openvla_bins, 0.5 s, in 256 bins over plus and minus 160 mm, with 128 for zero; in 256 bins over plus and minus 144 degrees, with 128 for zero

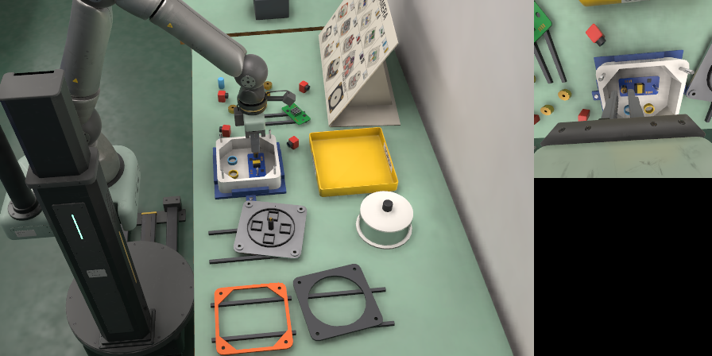R -30 -85 1506, 3 67 74, 10 73 -67, 17. Base. Camera 1912, -3 -68 -74

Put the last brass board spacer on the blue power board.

136 51 146 127 116 115 60 128 128 128
